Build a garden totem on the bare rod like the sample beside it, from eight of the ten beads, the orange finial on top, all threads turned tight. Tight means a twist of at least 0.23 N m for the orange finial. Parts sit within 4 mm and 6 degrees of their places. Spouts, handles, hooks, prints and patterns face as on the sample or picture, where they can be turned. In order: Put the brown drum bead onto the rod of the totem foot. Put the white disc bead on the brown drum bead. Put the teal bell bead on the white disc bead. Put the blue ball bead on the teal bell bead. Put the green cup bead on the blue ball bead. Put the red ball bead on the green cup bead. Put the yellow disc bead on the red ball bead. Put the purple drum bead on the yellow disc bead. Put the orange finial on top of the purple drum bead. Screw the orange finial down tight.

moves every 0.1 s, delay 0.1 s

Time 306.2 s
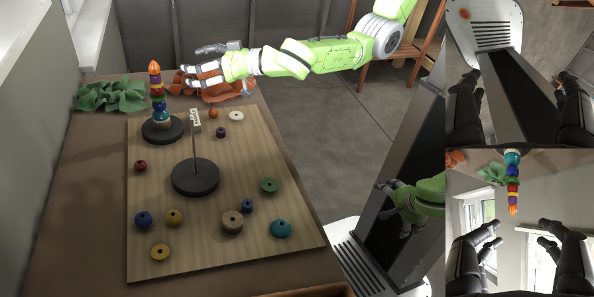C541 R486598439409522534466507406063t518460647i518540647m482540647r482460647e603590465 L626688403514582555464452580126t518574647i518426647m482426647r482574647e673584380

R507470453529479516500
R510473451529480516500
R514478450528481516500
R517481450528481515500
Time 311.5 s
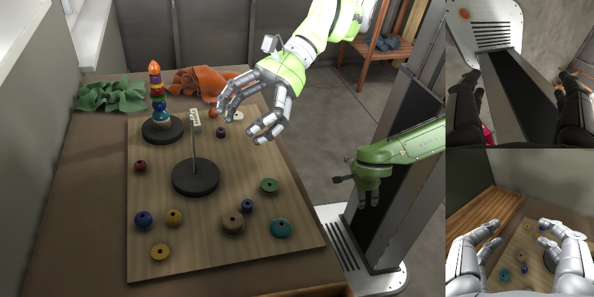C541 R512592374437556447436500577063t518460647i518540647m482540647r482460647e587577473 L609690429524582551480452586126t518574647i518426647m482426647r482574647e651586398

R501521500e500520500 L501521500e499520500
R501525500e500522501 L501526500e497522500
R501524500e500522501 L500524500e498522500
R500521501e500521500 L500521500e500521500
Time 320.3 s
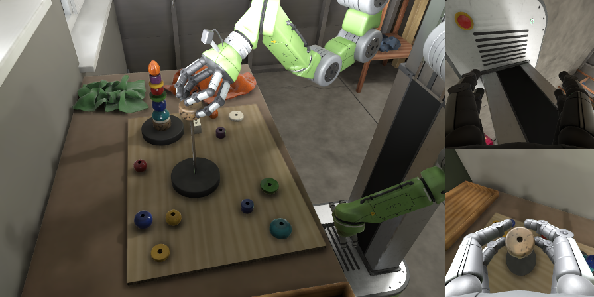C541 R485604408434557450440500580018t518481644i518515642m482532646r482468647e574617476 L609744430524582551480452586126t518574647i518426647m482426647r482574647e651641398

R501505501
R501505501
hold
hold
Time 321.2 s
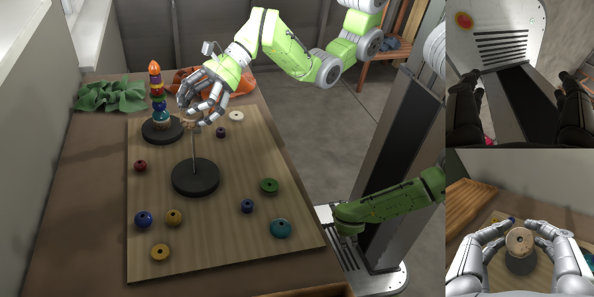C541 R485612409434557451440500580018t518481644i518515642m482532646r482468647e576620478 L609744430524582551480452586126t518574647i518426647m482426647r482574647e651641398

R501547500
R501547501
R501547501
R501546500
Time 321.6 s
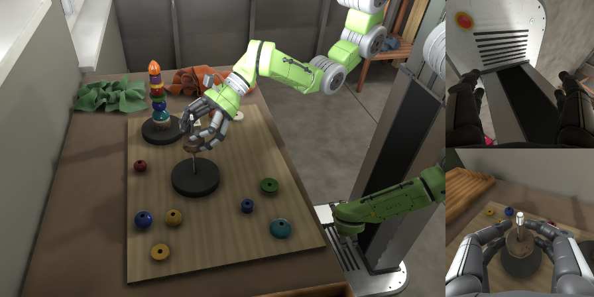C541 R485631408434557450440500580018t518481644i518515642m482532646r482468647e582628482 L609744430524582551480453586126t518574647i518426647m482426647r482574647e651641398

R501540500
R501532501m500482496
R501521501t500494501i500507502m500489498r500511498
R501512500t500483503i500519504m500502500r500498500
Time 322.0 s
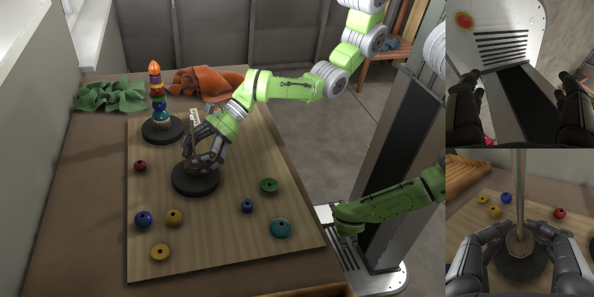C541 R485649408434557450440500580018t518481644i518515642m482532646r482468647e585634485 L609744430524582551480453586126t518574647i518426647m482426647r482574647e651641398

Rt500477503i500527504m500511500r500489500
R501500501t500482501i500523502m500512500r500488500
Rt500490500m500510500r500489500
Rm500504500r500495500
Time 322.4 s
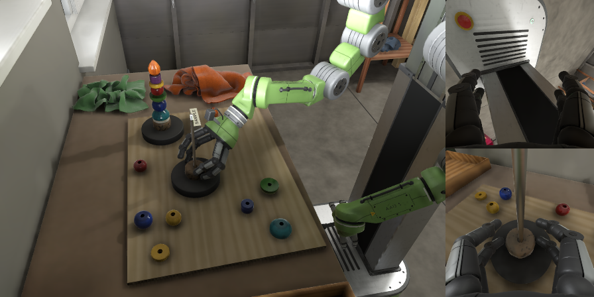C541 R485652408434557450440500580063t518460647i518538647m482540647r482460647e586634485 L609744430524582551480452586126t518574647i518426647m482426647r482574647e651641398

Ri500502500r500499500
hold
R501499501
R506496504
R513492510
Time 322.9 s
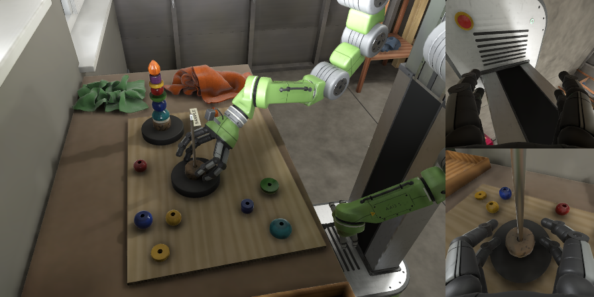C541 R485652409434557450440500580072t518456647i518544647m482544647r482456647e586634485 L609744430524582551480452586126t518574647i518426647m482426647r482574647e651641398

R522488518500501500500
R528486526500503500500t500503500i500497500m500497500r500503500e526502519
R527489535500506500500t500505500i500495500m500495500r500505500e530502522
R524493542500510499500t500505500i500495500
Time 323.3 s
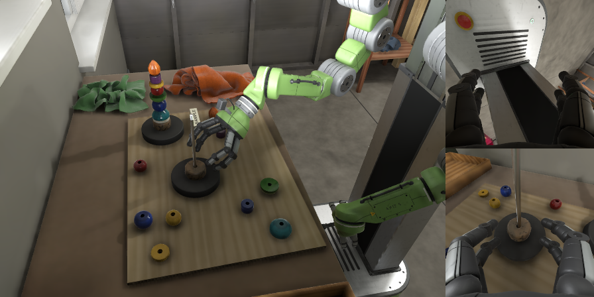C541 R494648416433557452441500581071t518457647i518544647m482544647r482456647e594635491 L609744430524582551480452586126t518574647i518426647m482426647r482574647e651641398

R521496545500513499500t500501500i500498500m500498500r500502500
R519499546500515499500t500506499i500492499m500492499r500508499
R517501547501516499500t500502500i500497500m500497500r500503500e527499520
R516502548501517499500t500507499i500491499m500491499r500509499
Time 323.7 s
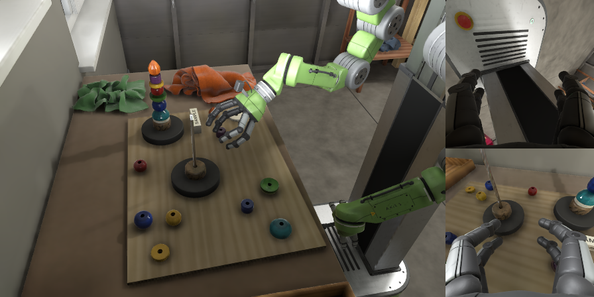C541 R503646435426557464456501590061t518461647i518538646m482539647r482461647e608634502 L609744430524582551480452586126t518574647i518426647m482426647r482574647e651641398

R515501547501517499500t500498500i500502500m500502500r500498500
R515500547501517499500
R515502548501517499500
R515502547500517499500
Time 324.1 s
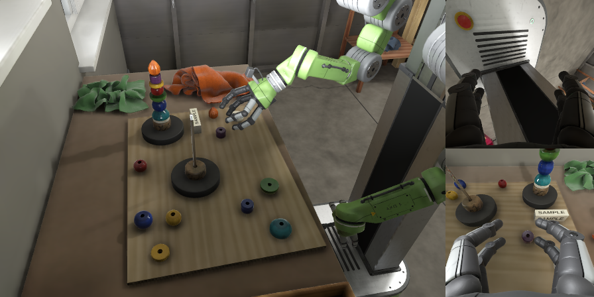C541 R510646456421559483479501598056t518463646i518535646m482536646r482464646e619631509 L609744430524582551480452586126t518574647i518426647m482426647r482574647e651642398

R514502545500516499500
R513502541501514499500
R509501531501511499500
R506501520501508499500
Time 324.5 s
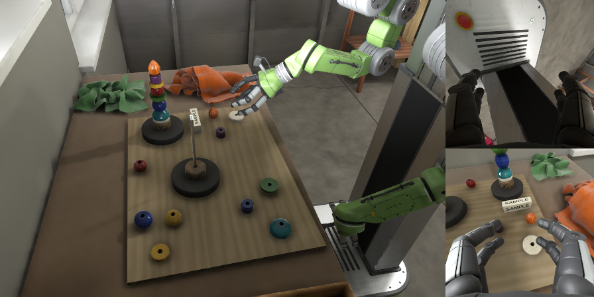C541 R516647476420560501501501600059t518462646i518537646m482538646r482462646e630629513 L609744430524582551480452586126t518574647i518426647m482426647r482574647e651642398

R503501510
hold
hold
hold
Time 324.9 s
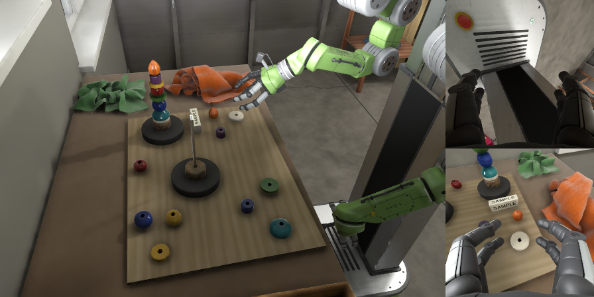C541 R518647482421560506508500600059t518462646i518537646m482538646r482462646e632629513 L609744430524582551480453586126t518574647i518426647m482426647r482574647e651642398

hold
hold
R499500499
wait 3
R496507500e498509497 Le500499500
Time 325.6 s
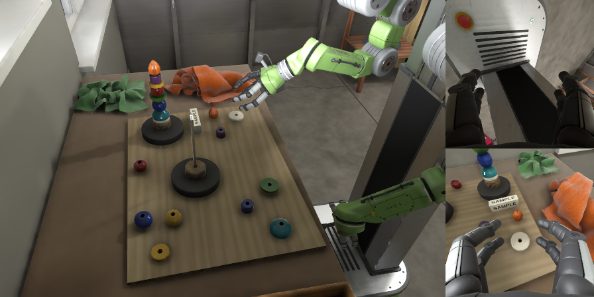C541 R517647481421560507508500600059t518462646i518537646m482538646r482462646e632629513 L609744430524582551480453586126t518574647i518426647m482426647r482574647e651642398

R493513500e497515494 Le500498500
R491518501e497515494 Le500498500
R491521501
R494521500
